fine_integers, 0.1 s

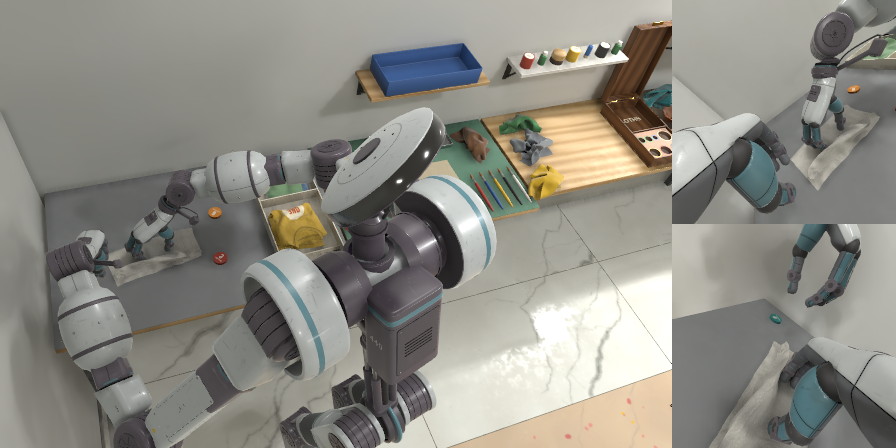R 693 241 20, 0 1 -100, 12 99 1, 60, tips 21 18 153, 30 98 155, 6 98 154. L 641 402 143, 7 -3 -100, -92 39 -8, 30, tips 21 -33 153, 30 -83 155, 6 -83 154. Base. Camera -381 511 1531, 45 -42 -78, -58 -81 10
69309,24122,2039,-1955,-31352,-190,6002,2139,1782,15312,2964,9807,15481,569,9841,15439,64063,40227,14267,-17053,25873,-1038,2995,2128,-3301,15304,2998,-8349,15474,550,-8323,15436,0,0,0

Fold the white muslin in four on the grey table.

69337,24091,1857,-1954,-31411,-148,5974,2147,1781,15318,2961,9828,15482,572,9854,15440,64115,40215,14203,-17058,25879,-1036,3014,2141,-3288,15289,3047,-8268,15485,550,-8326,15418,-8,9,-1
